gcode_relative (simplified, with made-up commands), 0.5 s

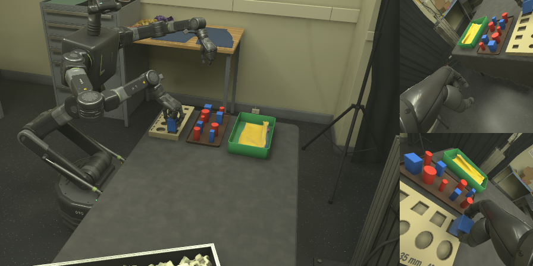R 513 -182 87, 0 0 -100, 100 1 0, 35, tips 16 20 125, 24 70 125, 7 70 125, -10 42 56, -22 42 51. L 544 346 183, 0 0 -100, -81 59 0, 16, tips 15 -25 124, 16 -68 126, 6 -44 74, -10 -40 66, -21 -39 60. Base. Camera 964 -1641 932, -19 84 -51, 97 24 4

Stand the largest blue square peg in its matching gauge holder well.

T1 G91 G1 X1.8 Y3.4 Z-7.2 A0.0 B0.0 C-0.2 S20.5
T2 G91 G1 X0.0 Y0.0 Z0.0 A0.0 B0.0 C0.0 S16.3
